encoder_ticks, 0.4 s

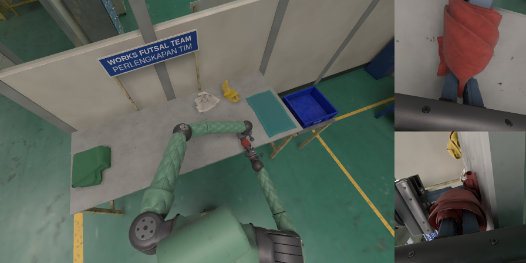R joints -2 26 -19 97 146 -6 148, 749 -217 833, 90 43 -2, -3 2 -100, 8. L joints 75 2 -110 67 83 -65 95, 790 -195 828, 0 -1 -100, -43 90 -1, 9. Torso joints 854. Base. Camera 151 -10 2160, 45 14 -88, 12 -99 -9
2023,2341,1827,3154,3709,1979,3736,8,2901,2067,800,2814,2987,1306,3133,9,854,0,0,2048

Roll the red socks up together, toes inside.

2012,2344,1832,3162,3709,1977,3736,9,2901,2067,801,2815,2988,1305,3133,8,854,0,0,2048
